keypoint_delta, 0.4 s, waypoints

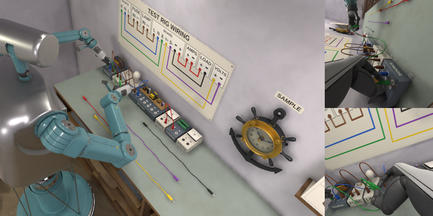R -105 989 1049, -32 50 81, 93 0 37, 1, tips 18 35 106, 19 57 108, 7 45 64. L -220 1053 1328, 40 85 33, -66 2 75, 0, tips 14 -34 124, 16 -54 125, 7 -45 63. Base. Camera 1136, 10 73 67, 99 -13 0

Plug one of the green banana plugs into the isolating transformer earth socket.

R500500500504500502496500498t500504498i500497498m500500501 L498510501503501496497501502t503480492i504521490m500500500 B500500500
